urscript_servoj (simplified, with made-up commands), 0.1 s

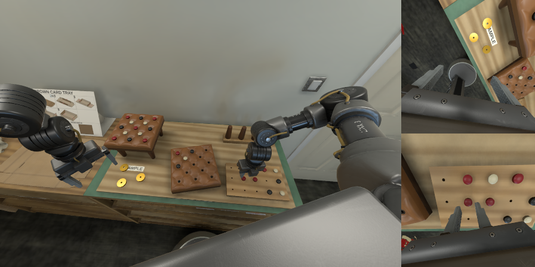R joints 81 49 -121 123 -60 -25 -13, 358 -324 83, 0 0 -100, -15 -99 0, 32. L joints 112 40 -117 125 -70 7 21, 440 271 284, 0 0 -100, 48 -88 0, 110. Torso joints 903. Base. Head -16 49. Camera 126 -21 746, 63 -18 -75, -27 -96 0
right: servoj([1.4189, 0.8577, -2.1133, 2.1413, -1.0438, -0.4281, -0.2251])
right: rq_move(182)
left: servoj([1.9597, 0.6955, -2.0380, 2.1764, -1.2296, 0.1284, 0.3629])
left: rq_move(0)
set_torso([0.903])
set_base([0.000, 0.000, 0.0000])
set_head([-0.2771, 0.8499])

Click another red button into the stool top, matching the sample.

right: servoj([1.3923, 0.8517, -2.1135, 2.1170, -1.0244, -0.4405, -0.2459])
left: servoj([1.9595, 0.6950, -2.0381, 2.1749, -1.2296, 0.1289, 0.3619])
